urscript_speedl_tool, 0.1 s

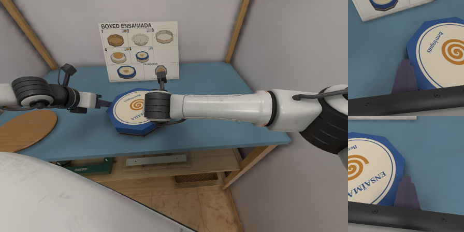R -20 382 376, 5 74 67, 99 4 -11, 0. L -286 382 416, 21 74 64, 97 -9 -21, 0. Base. Camera 431, 0 74 67, 100 0 0

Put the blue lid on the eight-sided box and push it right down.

speedl(in_tool([0.018, 0.049, -0.027, 0.00, 0.00, 0.00]), a=5) # right
rq_move(255) # right
speedl(in_tool([0.029, -0.046, -0.035, 0.00, 0.00, 0.00]), a=5) # left
rq_move(255) # left
set_base([0.000, 0.000, 0.00])
